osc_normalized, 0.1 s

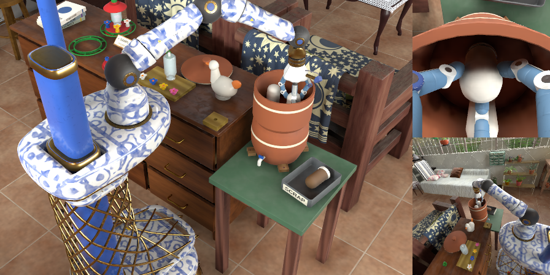R 578 -314 292, 1 -4 -100, -89 45 -3, 42, tips 0 -29 145, 25 14 146, -25 16 146. Base. Camera -713 -1103 1412, 54 52 -66, 68 -73 -1

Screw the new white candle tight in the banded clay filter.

[-0.001, 0.000, 0.003, 0.002, 0.000, -0.008, 0.61, 0.000, 0.000, 0.000, 0.000, 0.000, 0.000, 0.000, 0.000, 0.000, 0.000, 0.000, 0.000]
